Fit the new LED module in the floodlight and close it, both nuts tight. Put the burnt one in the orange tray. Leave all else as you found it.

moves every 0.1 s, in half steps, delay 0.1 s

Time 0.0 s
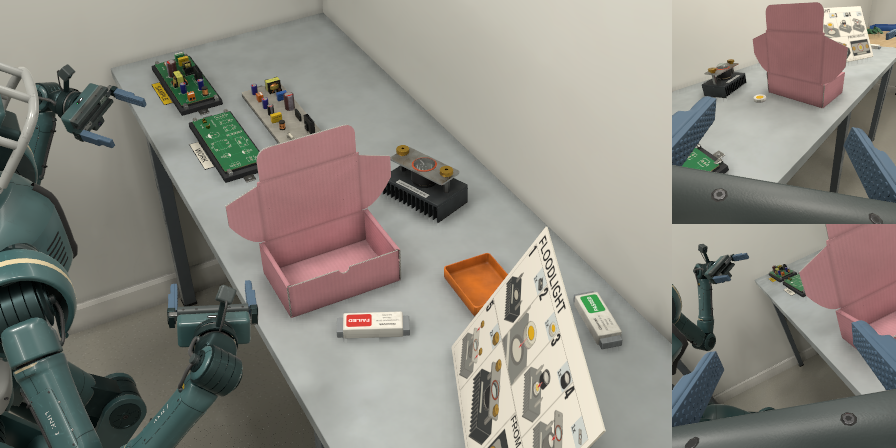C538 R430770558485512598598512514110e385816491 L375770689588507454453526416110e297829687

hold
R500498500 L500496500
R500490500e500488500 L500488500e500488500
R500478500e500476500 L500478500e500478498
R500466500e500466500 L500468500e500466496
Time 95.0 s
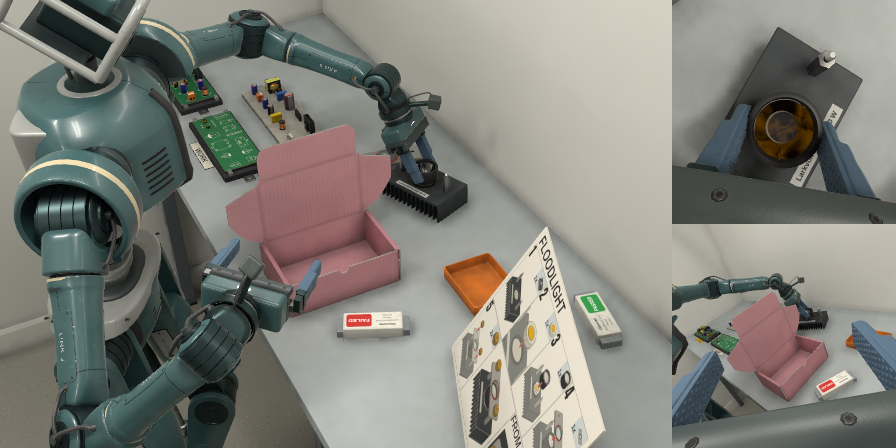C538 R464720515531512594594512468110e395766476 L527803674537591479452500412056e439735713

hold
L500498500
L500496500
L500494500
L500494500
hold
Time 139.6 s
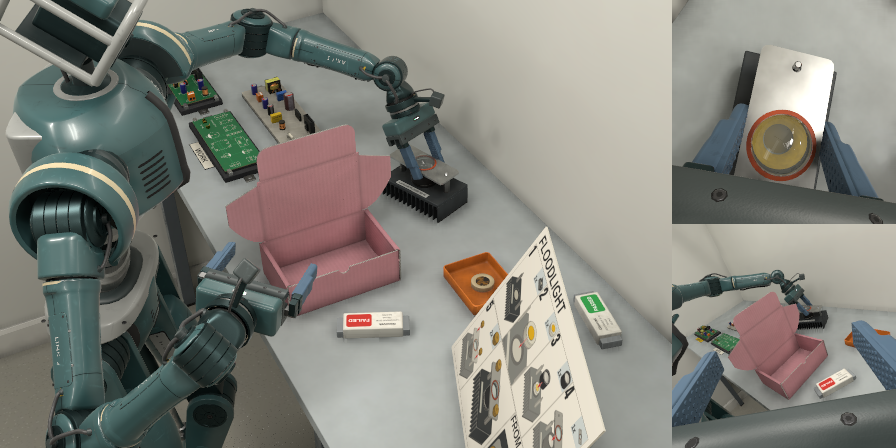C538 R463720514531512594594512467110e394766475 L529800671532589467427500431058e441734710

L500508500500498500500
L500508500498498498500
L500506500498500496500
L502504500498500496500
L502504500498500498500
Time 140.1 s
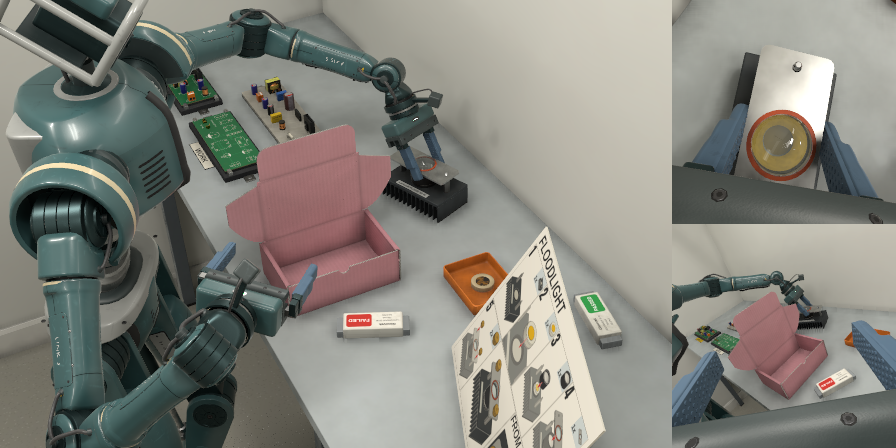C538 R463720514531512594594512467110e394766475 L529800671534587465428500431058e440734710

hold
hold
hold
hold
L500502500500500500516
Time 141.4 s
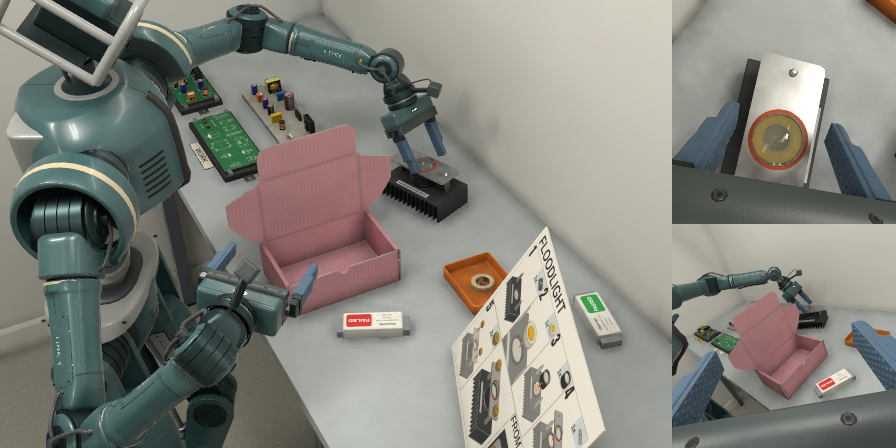C538 R463720514531512594594512467110e394766475 L529793672534587465430499429074e439732712

L456450547493440535500
L449482555494428541468
L446504560496422541500
L445518558500420540500
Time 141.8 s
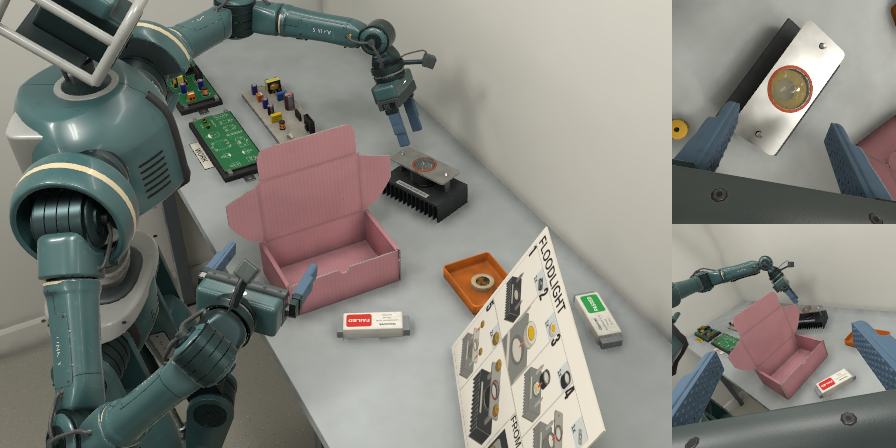C538 R463720514531512594594512467110e394766475 L521784680527593474463484408074e434726716

L446528560502418538500
L446536560505416534500
L446544560507414529500
L447556555509418525500
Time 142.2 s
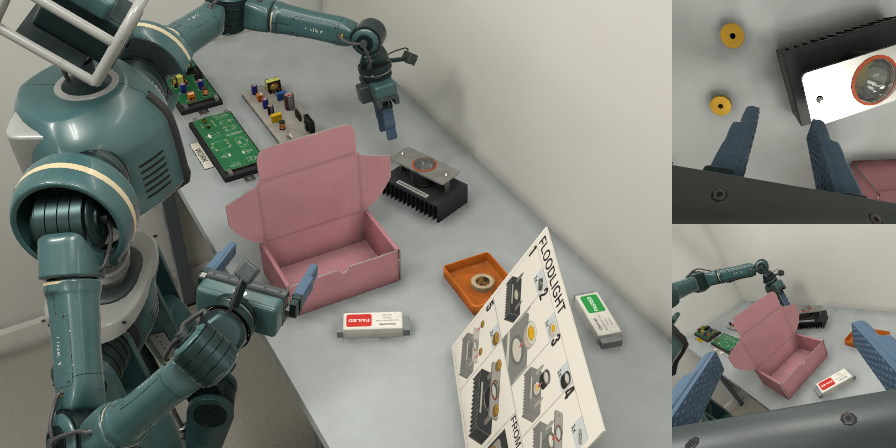C538 R463720514531512594594512467110e394766475 L509789693513598487527484405042e429724718

L451568553512424523500
L464574542512442517500
L480568522507466509500
L491548509502484504500
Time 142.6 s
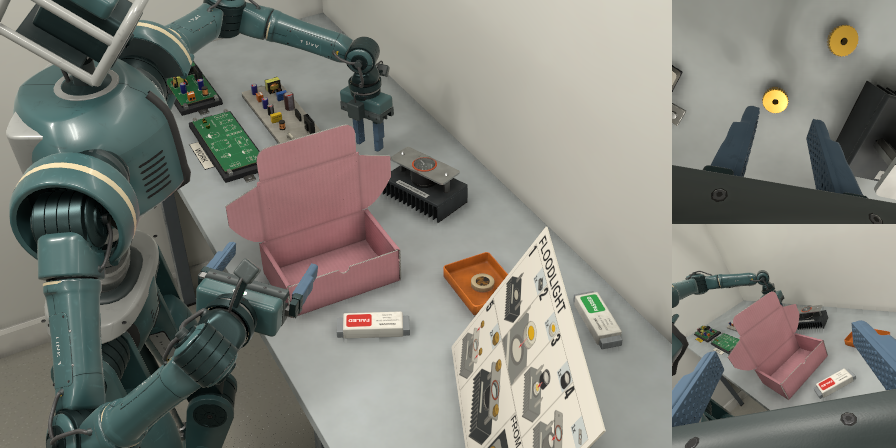C538 R463720514531512594594512467110e394766475 L499805705501600500575499434042e427726719

L496522502
hold
hold
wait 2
L500516502e506498497
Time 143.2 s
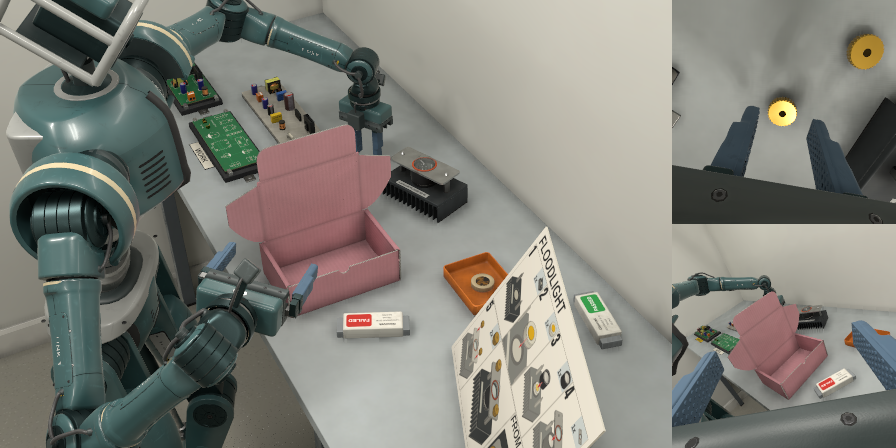C538 R463720514531512594594512467110e394766475 L498809705500600500578500437042e428728718

L500532502
L500536500
L500532500
L498518502
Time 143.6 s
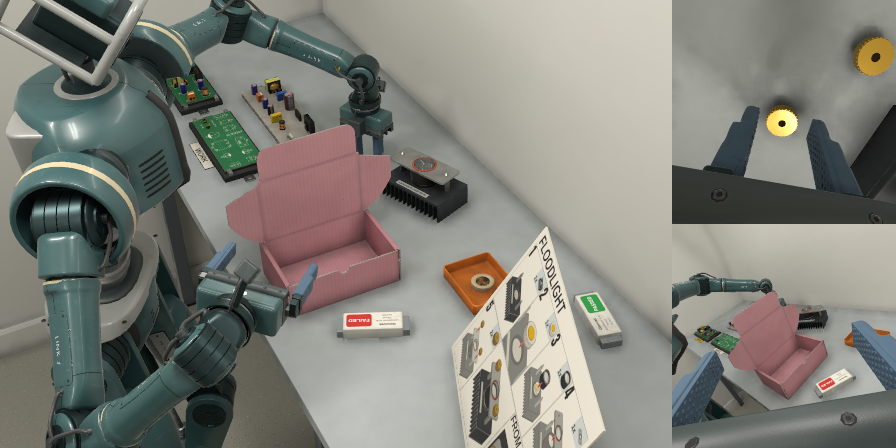C538 R463720514531513594594512467110e394766475 L498814705500600500578500437042e430729717

L500506500
hold
L500500500500500500460
L500500500500500500460
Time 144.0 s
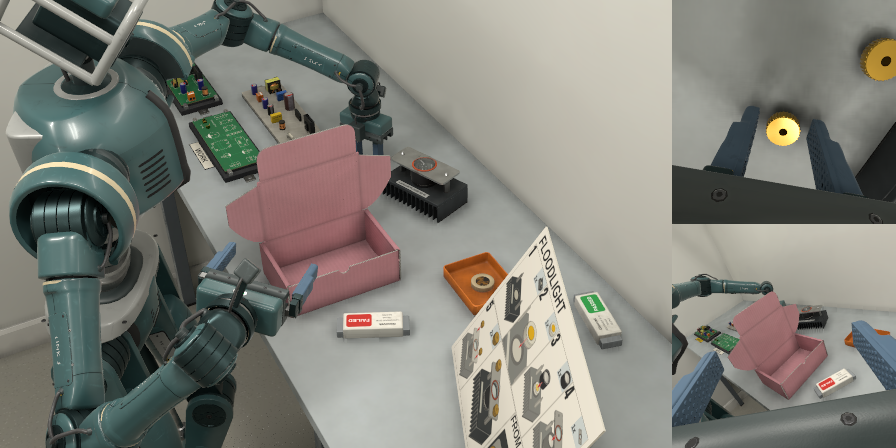C538 R463720514531512594594512467110e394766475 L498817705500600500578500437042e430730717

L500500500500500500460
hold
hold
hold
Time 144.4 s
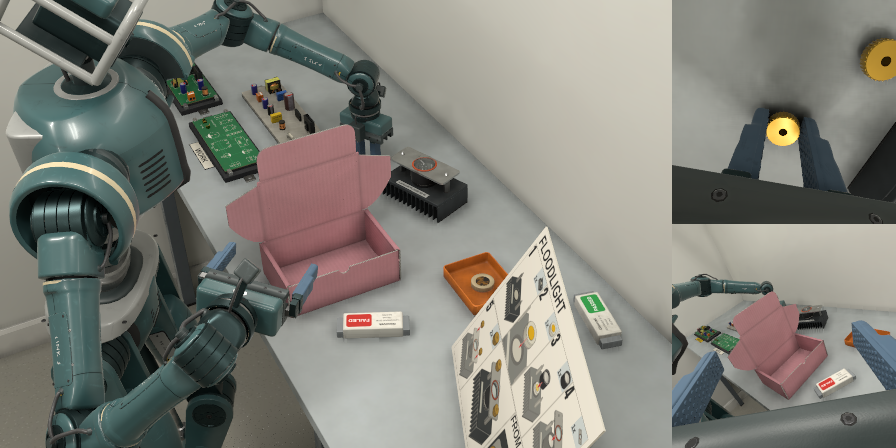C538 R463720514531512594594512467110e394766475 L498817705500600500578500437027e430730717

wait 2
L500480498500498500500
L504456496500492500500
L517434484500468500500
L525424469500444502500
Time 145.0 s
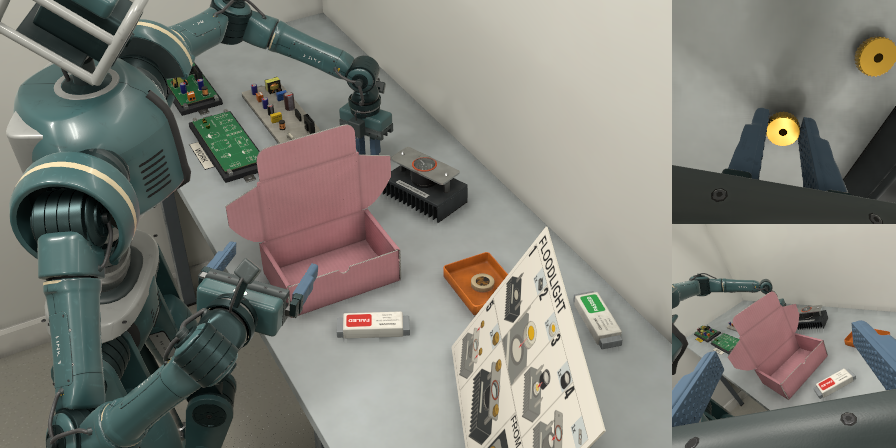C538 R463720514531512594594512467110e394766475 L498813705500600501579500439027e429728717

L534420460500428502500
L538424456500418502500
L540430456498414502500
L540436454498414502500
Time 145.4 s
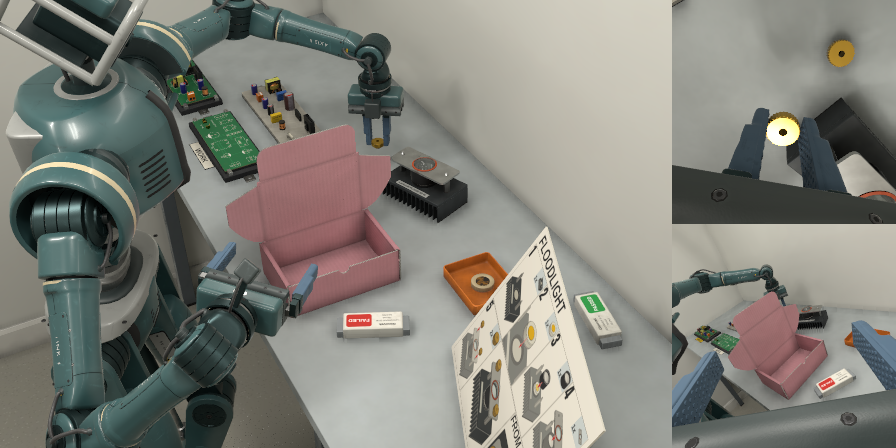C538 R463720514531512594594512467110e394766475 L504798699500600501597500476027e433726716

L538444456500414502500
L538452456500418502500e542492476
L531476465500434500500
L522500476500452500500
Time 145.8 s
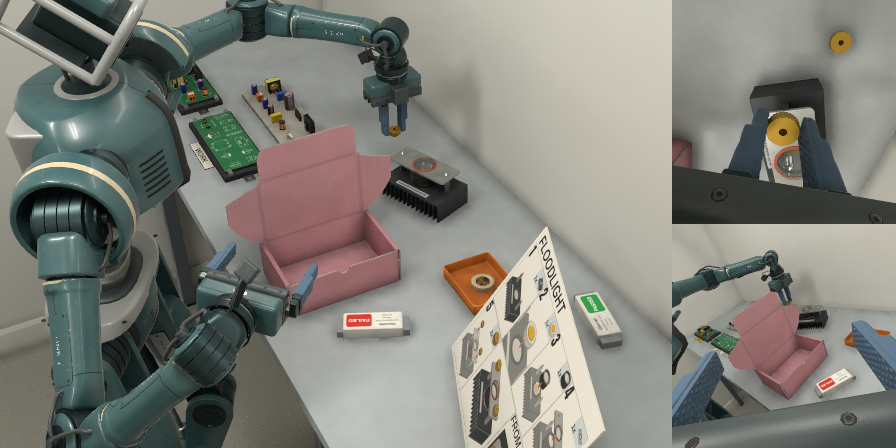C538 R463720514531512594594512467110e394766475 L513784688499600501589500545027e441725711

L511508487498474500500
L504504496498490500500
L500500500
hold
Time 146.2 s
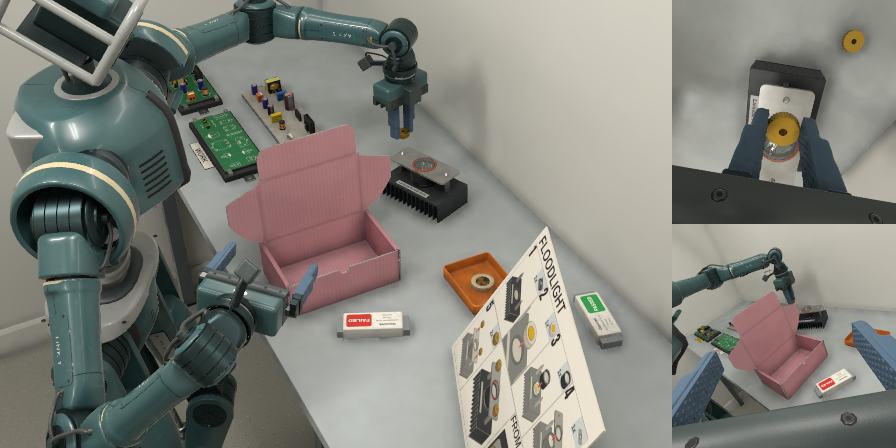C538 R463720514531512594594512467110e394766475 L516784685499600500577500564027e445726709

hold
L498518502
L498536504
L498542504
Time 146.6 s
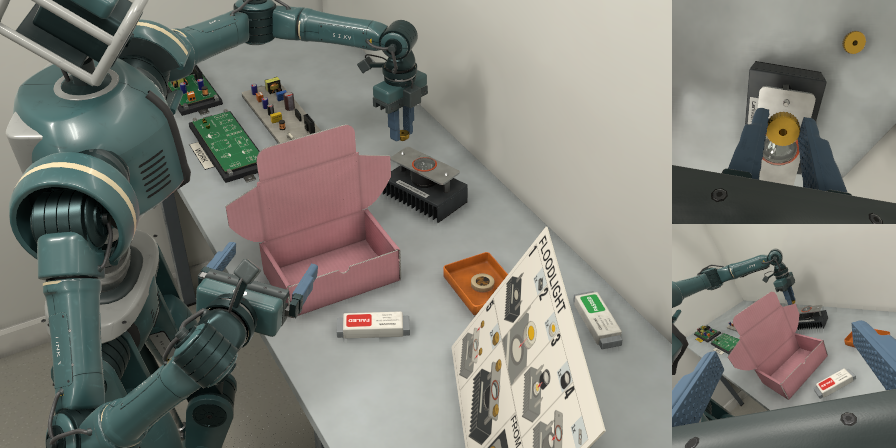C538 R463720514531512594594512467110e394766475 L516786685499600500577501564027e444726709

L498536502
L500528502
L500520500
L500510500
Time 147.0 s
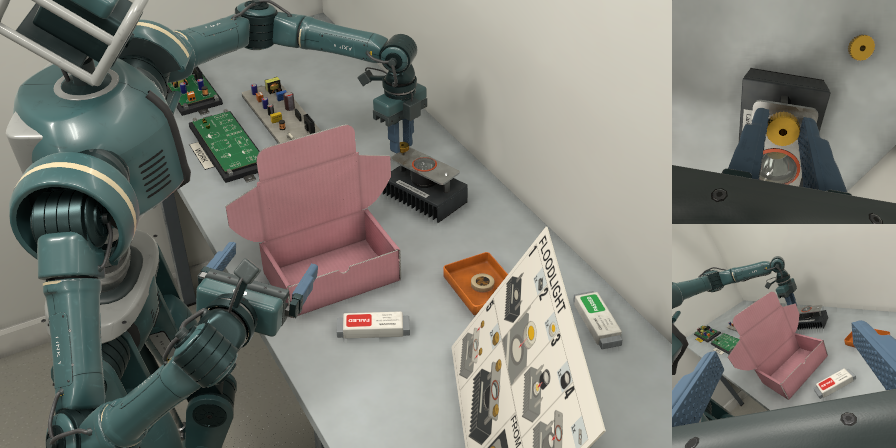C538 R463720514531512594594512467110e394766475 L516793686499600500577501564027e444729709

hold
L500502500
hold
L500502500500506500500
L500502500500544500500
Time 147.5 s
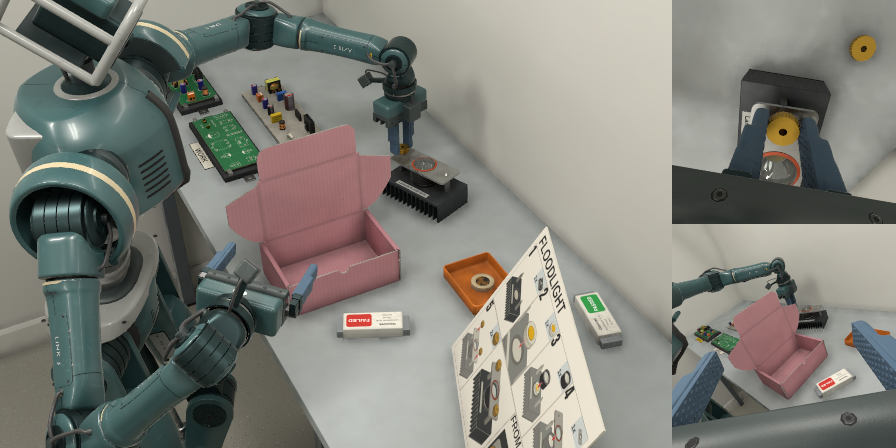C538 R463720514531512594594512467110e394766475 L516794686500600500577500564027e444729709

L500502500500584498500
L500502498500602498500
L498502498502606498500
L498502498502608498500
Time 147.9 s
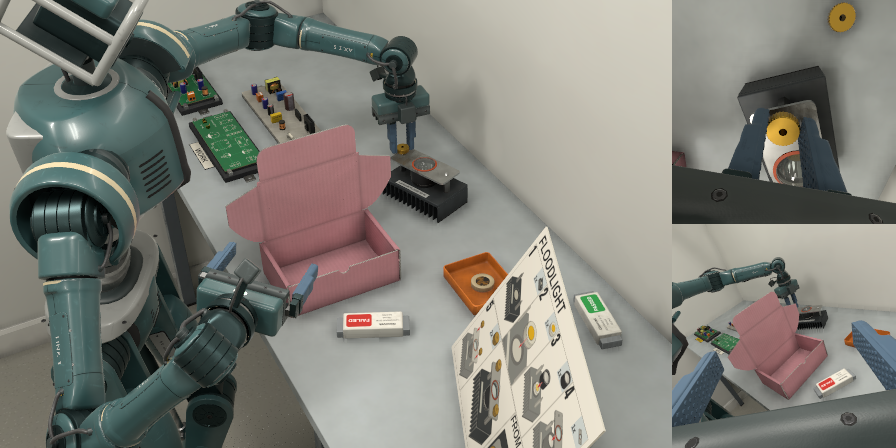C538 R463720514531512594594512467110e394766475 L516794686499600500598500520027e445729708

L496502498500610498500
L496502498500608498500e496490504
L496502498500608498500
L494502501500608498500
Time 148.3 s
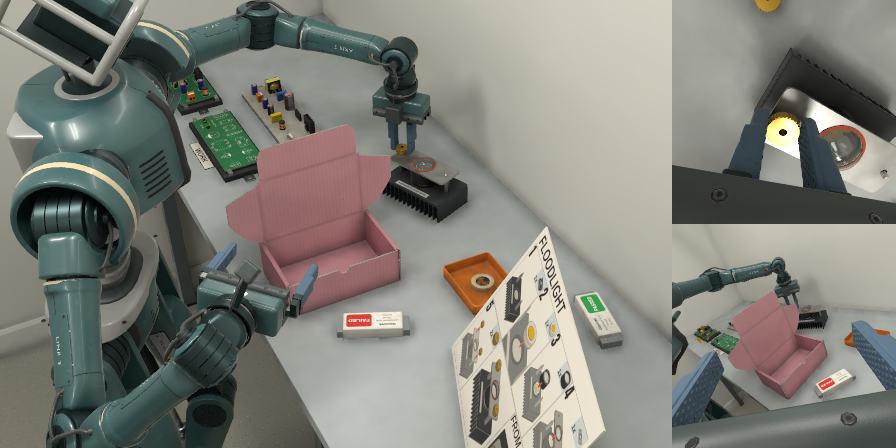C538 R463720514531512594594512467110e394766475 L516794686500600501583500444027e445728708

L494502501500608498500
L492502501500608498500
L492502503500606500500
L492502503500606500500
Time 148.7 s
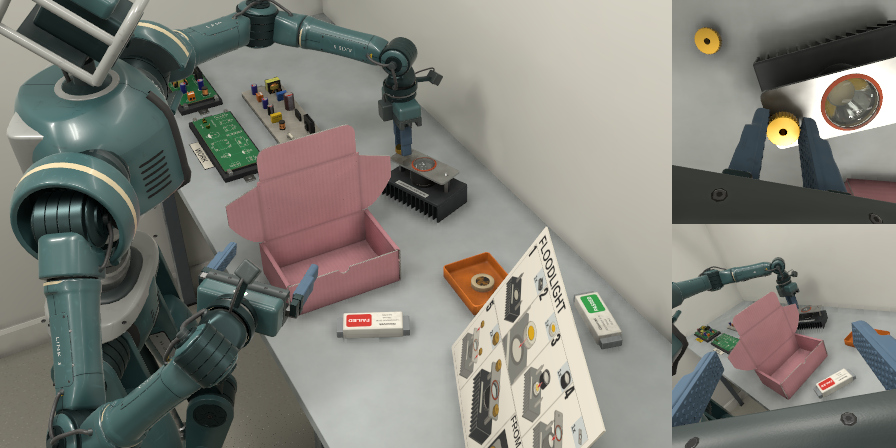C538 R463720514531512594594512467110e394766475 L517794685501600501528500404027e445728709

L494502505500608500500
L494502505500608500500
L495502507502606500500
L495502507502606498500
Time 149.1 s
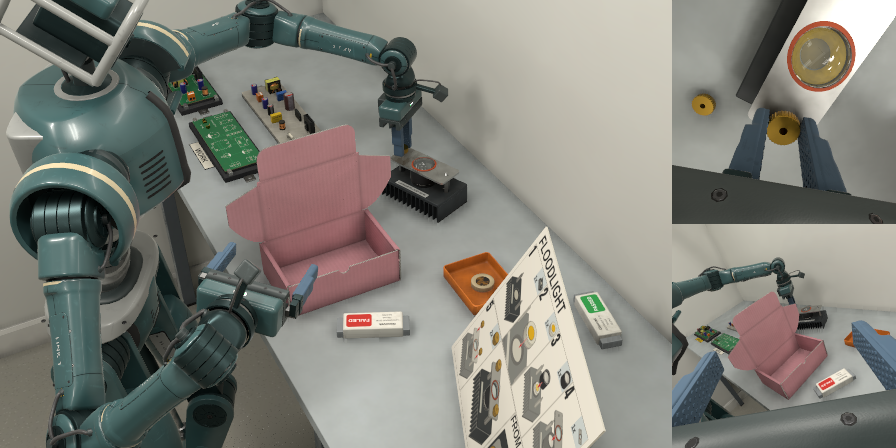C538 R463720513531512594594512467110e394766475 L516794685501600499443500418026e445728709

L497502506502606498500e500492502
L497502508502606498500
L497502508502608498500
L499502508502608498500
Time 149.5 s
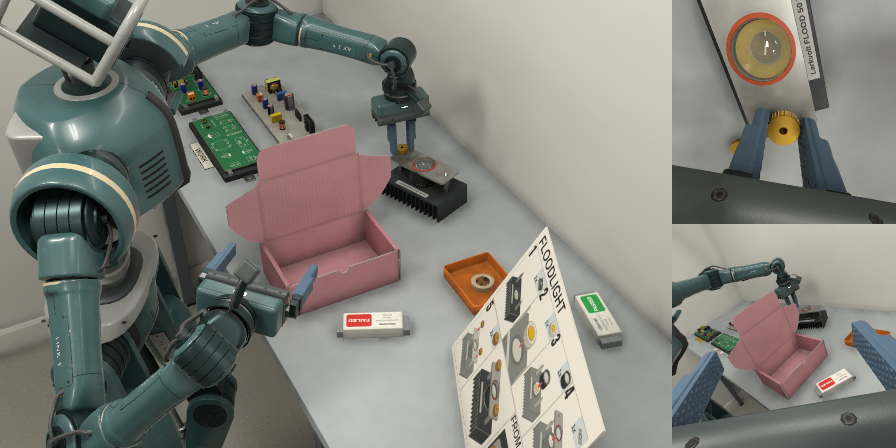C538 R463720513531512594594512467110e394766475 L516794684501600499402500481026e445727709

L499502508502606498500
L499502508502606496500
L501502508502606496500
L501502508502608496500
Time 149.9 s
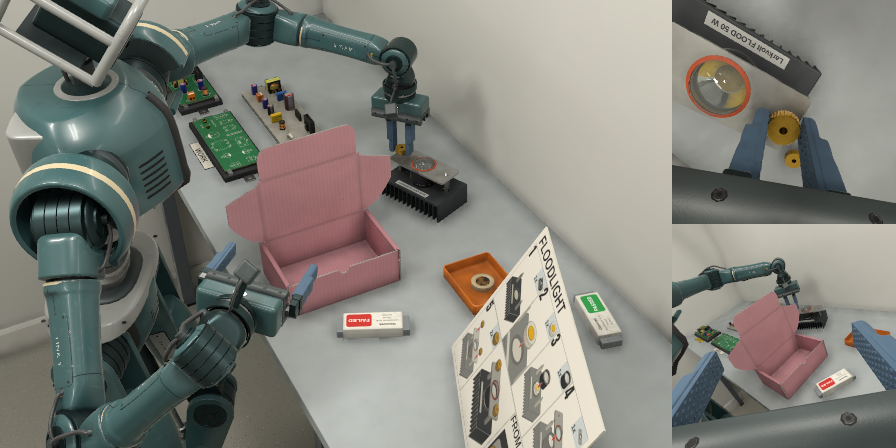C538 R463720513531512594594512467110e394766475 L515794685499600498417500556026e445727709

L501502506502608496500
L503500506501606494500e500494502
L503500506500600496500
L502496504500564496500
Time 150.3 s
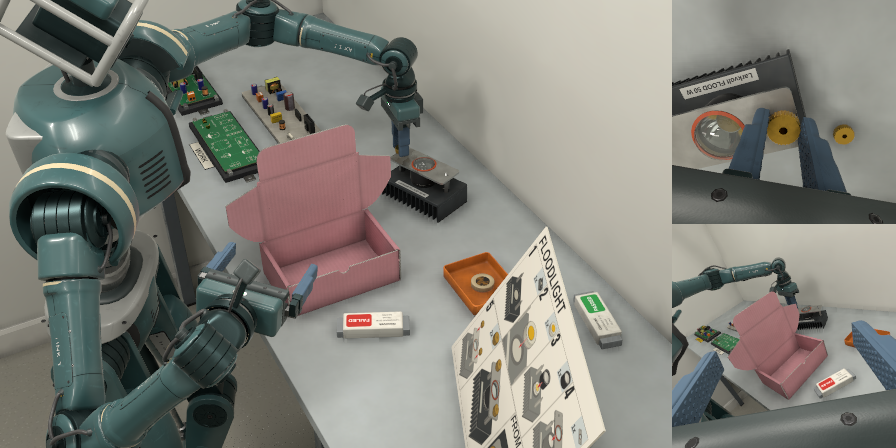C538 R463720514531512594594512467110e394766475 L515794685499600500482500598026e445726709

L502494504500524498500
hold
hold
hold
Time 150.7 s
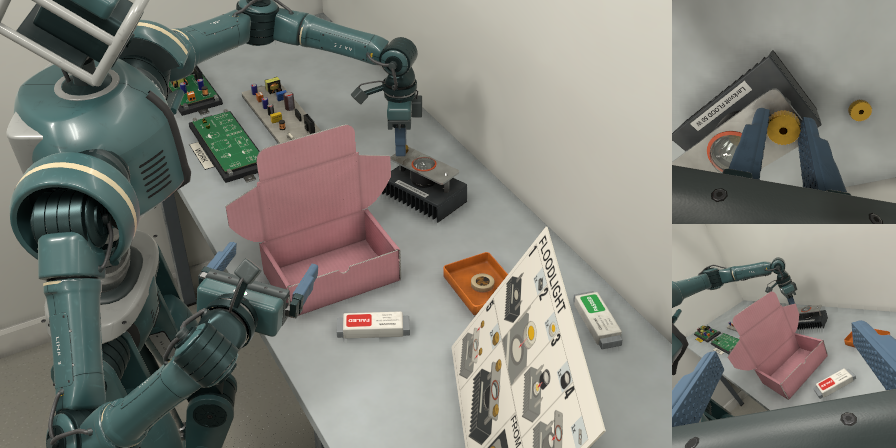C538 R463720514531512594594512467110e394766475 L515794685499600500511500599026e445726709

L502494502500498498510
L502494502500498498509
L500496500498500500500
hold
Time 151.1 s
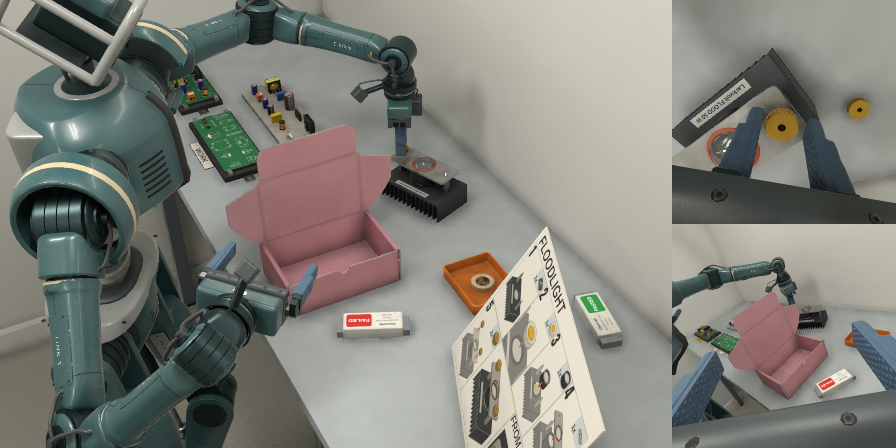C538 R463720514531512594594512467110e394766475 L516794686500600500510500599035e445726709

L500500500500476500500
L500500500500434502500
L500500500500404502500
L500502500500394502500
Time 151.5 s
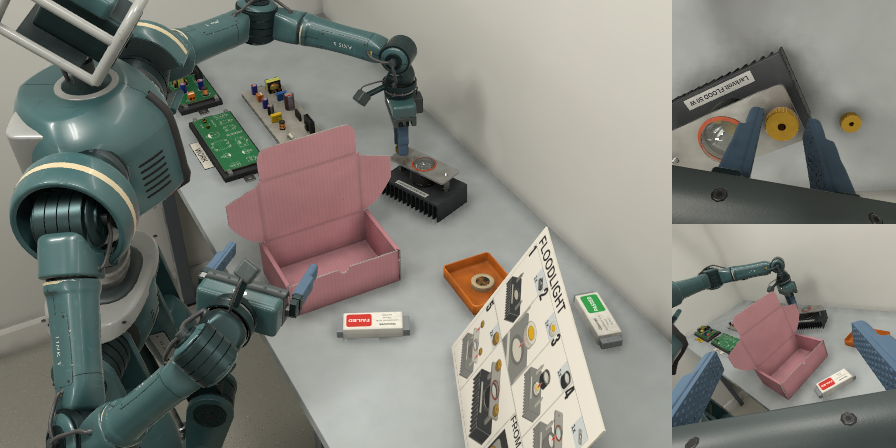C538 R463720514531512594594512467110e394766475 L516793686500600500489500599035e445726709

L500502500500392502500
L500500500500392502500
L500500500500392502500e502496500
L500500500498392502500
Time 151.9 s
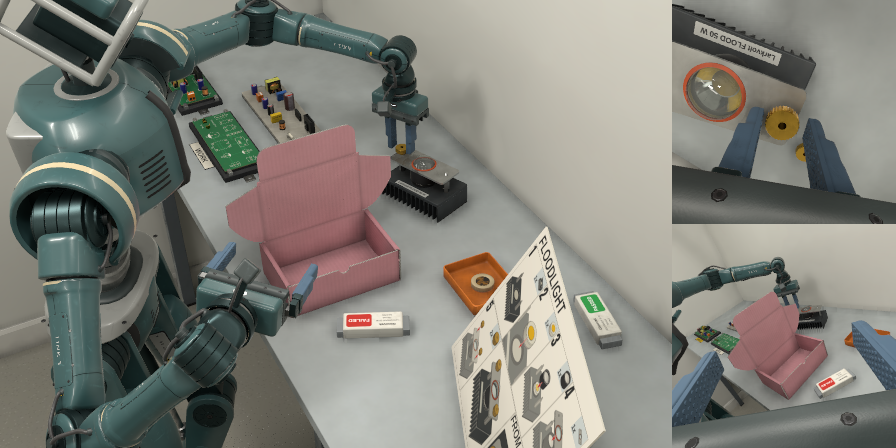C538 R463720514531512594594512467110e394766475 L516794685500600500416500554035e445727709

L500500500498392502500
L500500500500392502500
L500500500500392502500
L500500500500392502500
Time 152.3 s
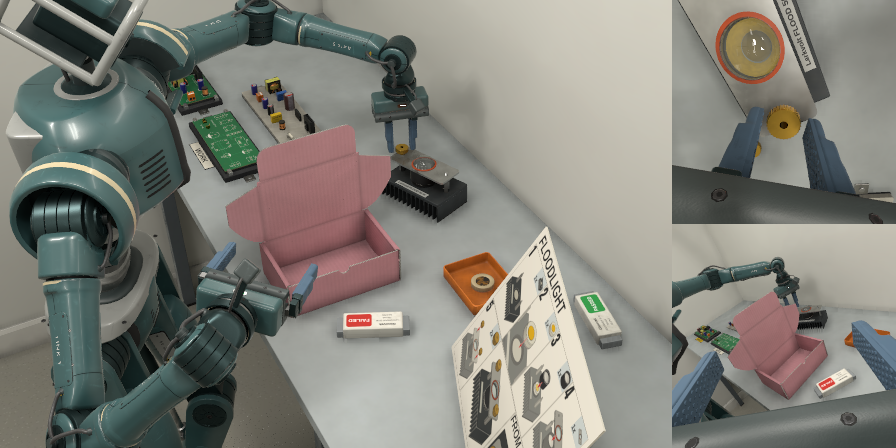C538 R463720514531512594594512467110e394766475 L516794685500600500402500478035e444726709

L500500500500392502500
L500500500500392502500
L500502500500392502500
L500502500500392502500
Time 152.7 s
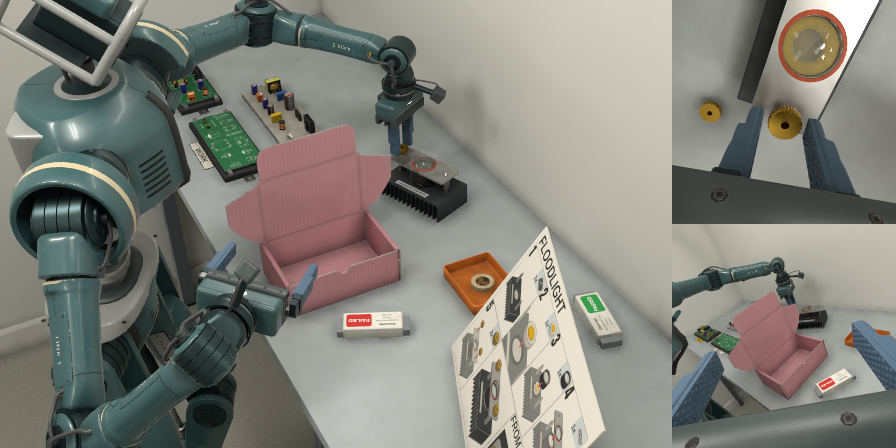C538 R463720514531512594594512467110e394766475 L516794685501600500439500421035e444727709

L500500500500392502500e502496500
L500500500500392502500
L500500500500390502500
L500500500500392502500
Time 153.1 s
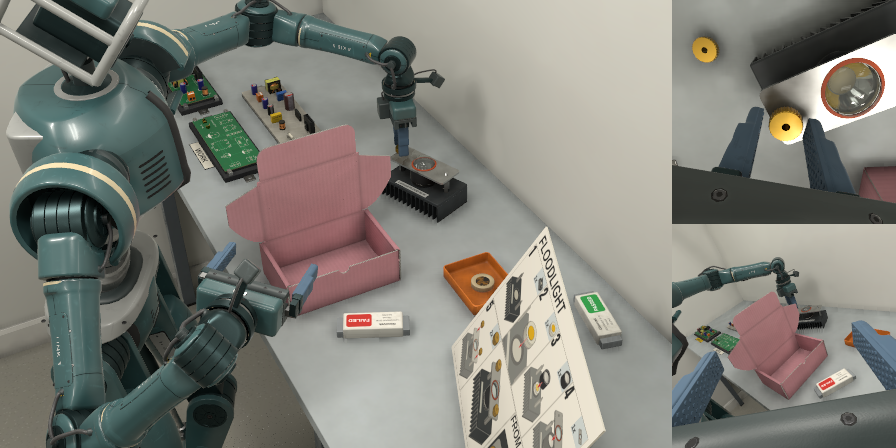C538 R463720514531512594594512467110e394766475 L516794686500600501523501403035e444727709

L500500500500392502500
L500502500498392502500
L500500500498392502500
L500500500500392502500
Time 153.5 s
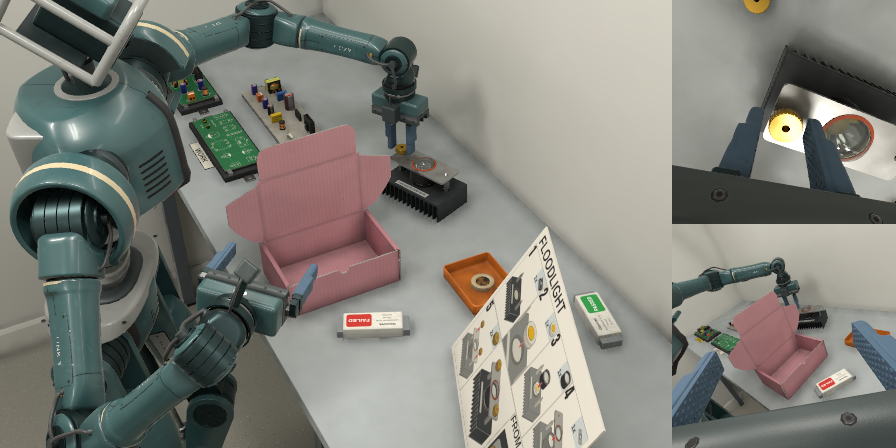C538 R463720514531512594594512467110e394766475 L516794685500600500586500449035e444728709

L500500500500394502500
L500500500500392502500
L500500502500416502500
L500502500500458502500
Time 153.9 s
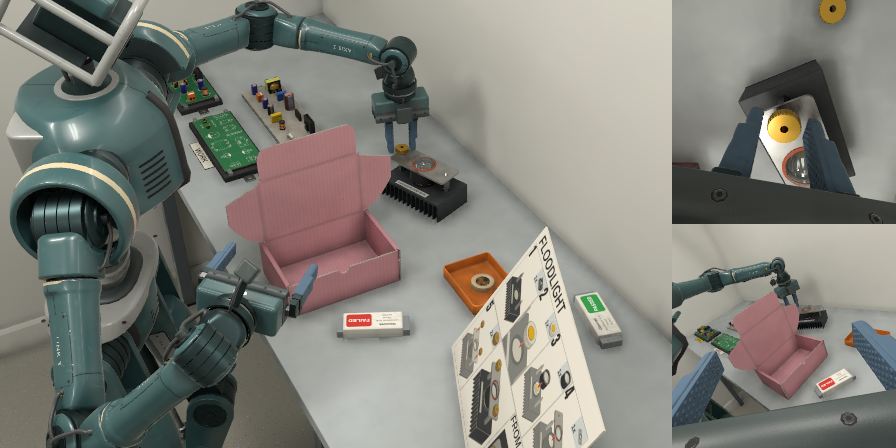C538 R463720514531512594594512467110e394766475 L516794686500600500597500524035e444729709

hold
hold
L500498500500500500465
hold
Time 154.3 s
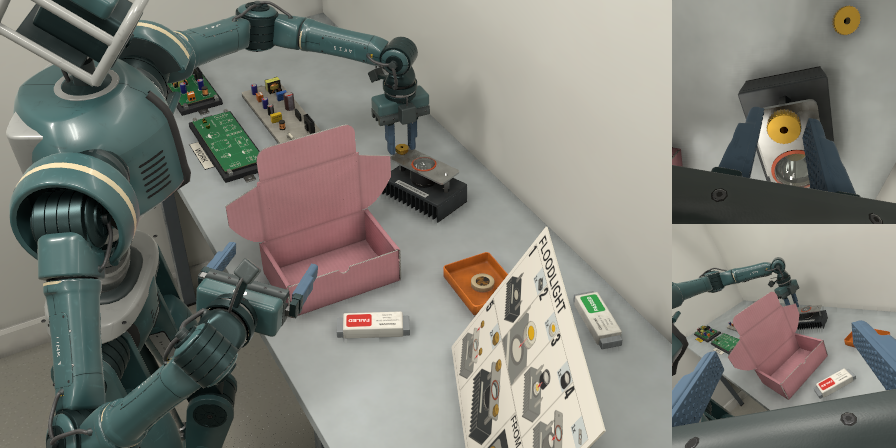C538 R463720514531512594594512467110e394766475 L516794685499600500594501533035e445729708

hold
hold
L500500500500524498500
L500500500500566498500e500492502
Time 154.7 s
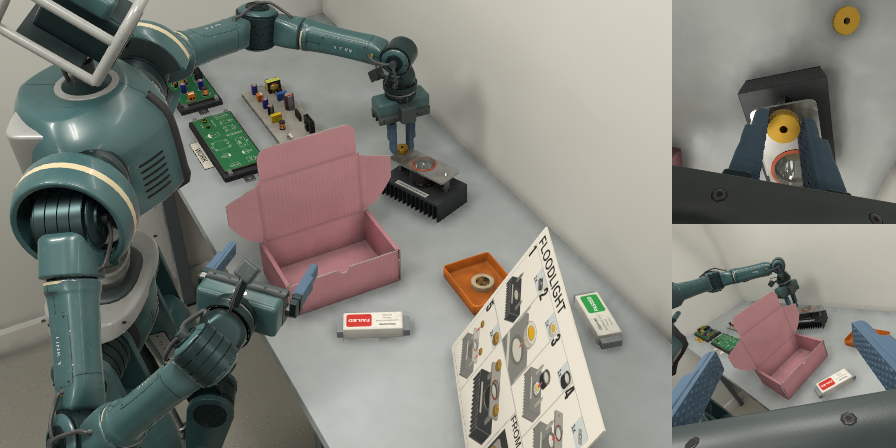C538 R463720514531512594594512467110e394766475 L516794685499600500595501532026e445729708

L498500500500596498500
L498500500500606498500
L498500500500608498500
L498500500500608496500
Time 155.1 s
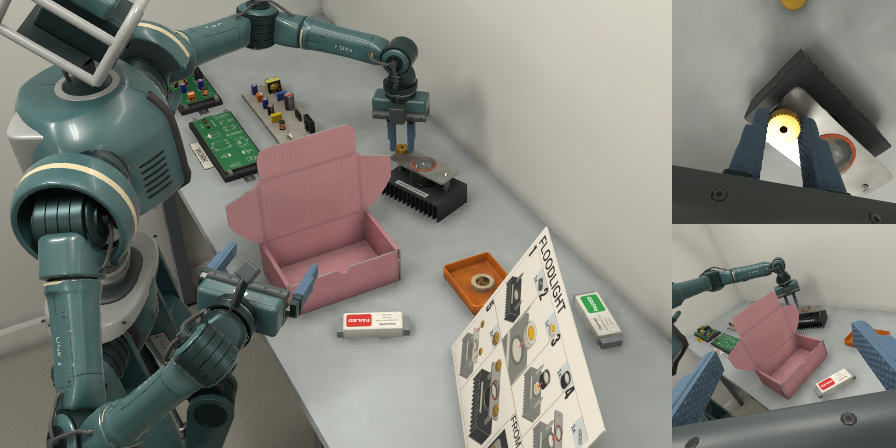C538 R463720514531512594594512467110e394766475 L516794685499600500593501465026e445728709

L498500500500608496500
L498500500500610496500
L496500500500610498500
L496500500500608498500e500492502
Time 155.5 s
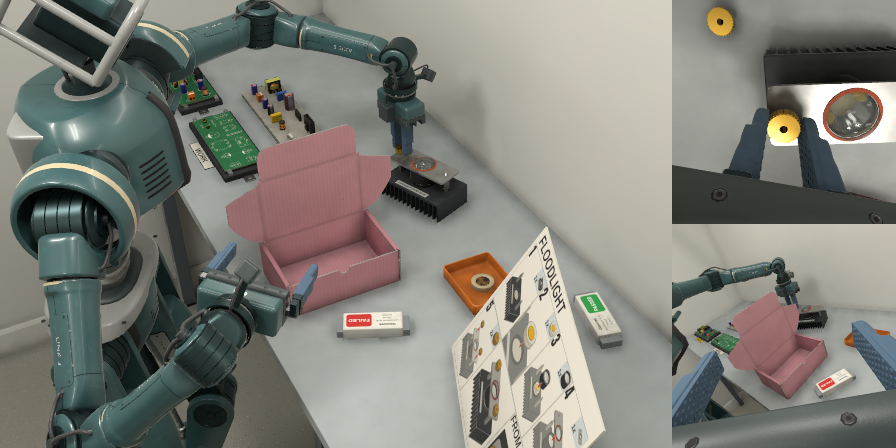C538 R463720514531512594594512467110e394766475 L516794685500600501549500413026e445728709

L496500502500608498500
L496500502500608498500
L496500502500608498500
L496500502500608498500
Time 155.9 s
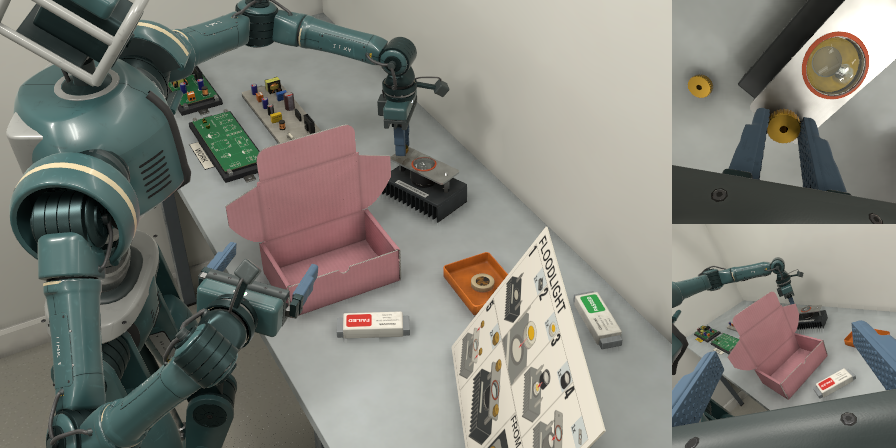C538 R463720513531512594594512467110e394766475 L516794685501600500472500404026e445727709

L496500504502608498500
L496500504502608498500
L496500504502608498500
L496500504502608498500
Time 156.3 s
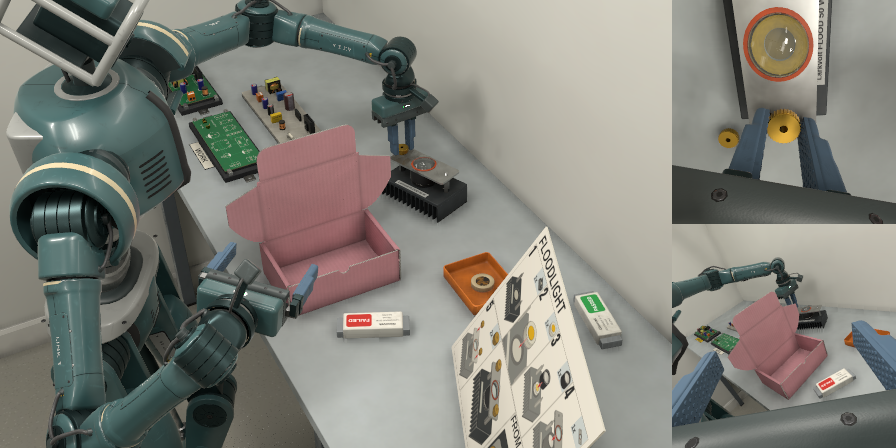C538 R463720513531512594594512467110e394766475 L516794685501600499408500462026e444727709

L498500504502606498500
L498500504502608498500e502492500
L498500504502608496500
L498500504502608496500
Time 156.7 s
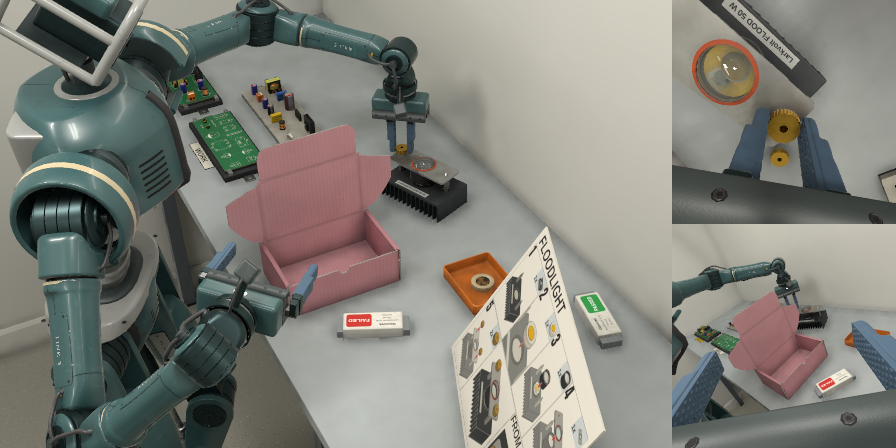C538 R463720514531512594594512467110e394766475 L516794685499600499408500539026e445727709

L498500504500608496500
L500500504500608496500
L500500504500608496500
L500500504500606496500
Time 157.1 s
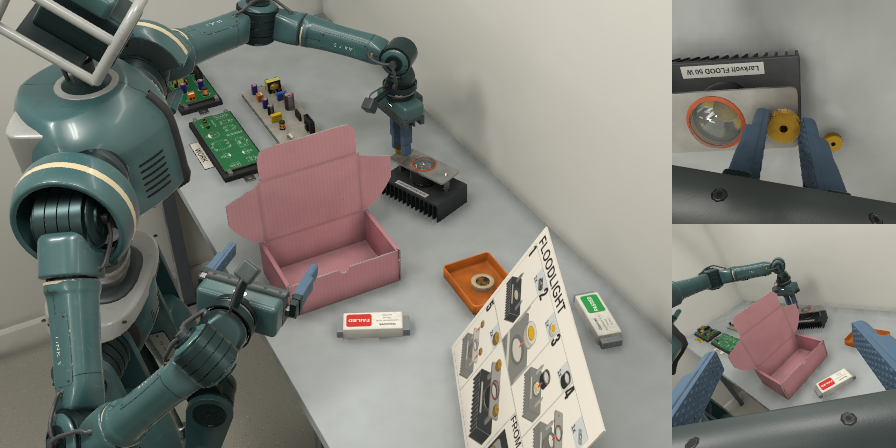C538 R463720513531512594594512467110e394766475 L516794685499600500454500589026e445726709

L500500502500584498500
L500500502500542498500
hold
hold
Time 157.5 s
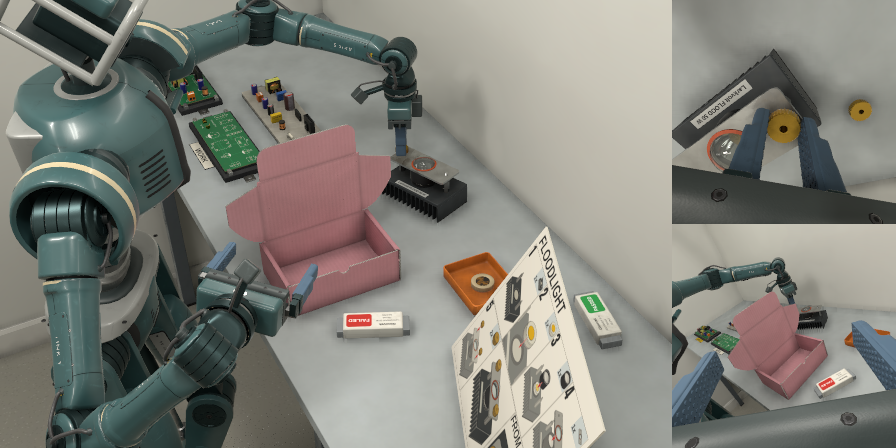C538 R463720514531512594594512467110e394766475 L516794685499600500510500600026e445726709

L500500502500500500510
L500500502500500500509
hold
hold
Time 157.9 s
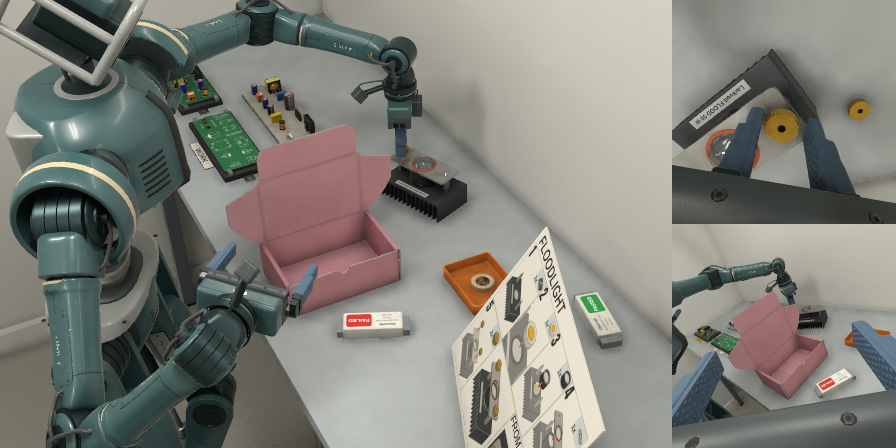C538 R463720514531512594594512467110e394766475 L516794686499600500510500599035e445726709

L500500498500492500500
L500500500500456500500
L500500500500416502500
L500500500498396502500e498496502
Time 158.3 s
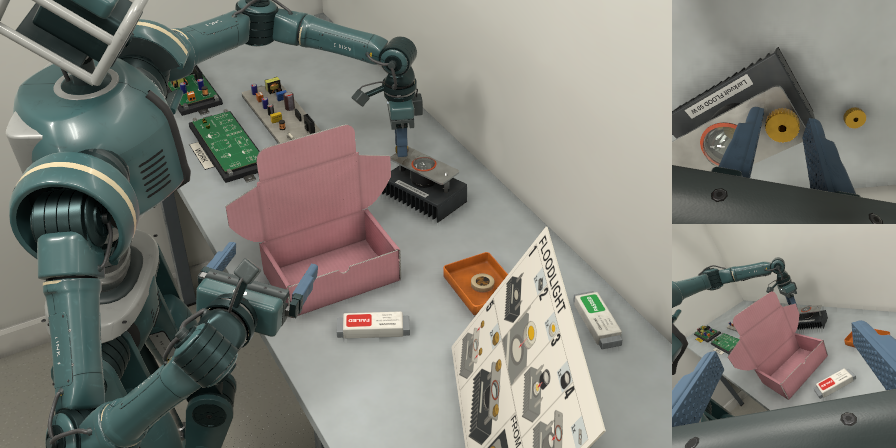C538 R463720514531512594594512467110e394766475 L516794686500600500488500599035e445726709

L500500500498394502500
L500500500500392502500
L500500500500392502500
L500500500500394502500
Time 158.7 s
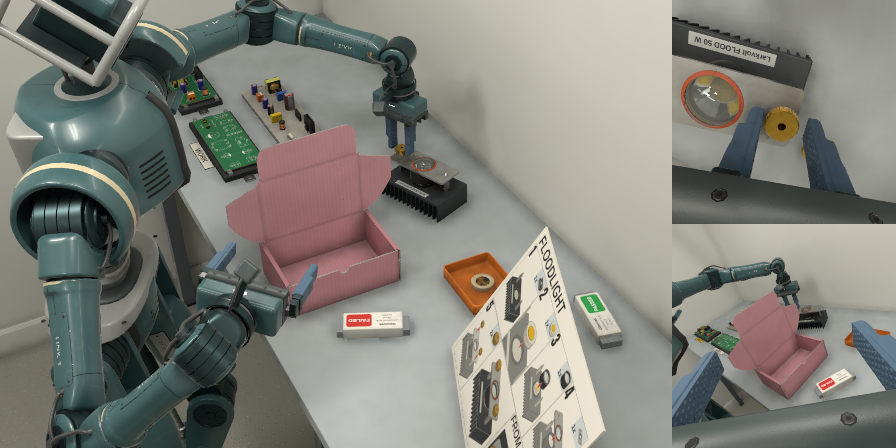C538 R463720514531512594594512467110e394766475 L516794686500600499428500569035e445726709

L500500500500392502500
L500500500500392502500
L500500500498392502500
L500500500498392502500
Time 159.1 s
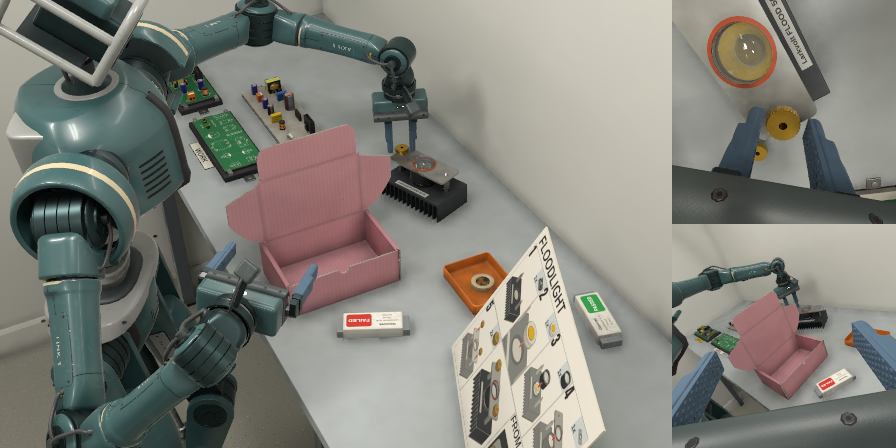C538 R463720514531512594594512467110e394766475 L516794685500600500401500488035e444727709

L500500500500392502500
L500500500500392502500e502496500
L500500500500392502500
L500500502500392502500
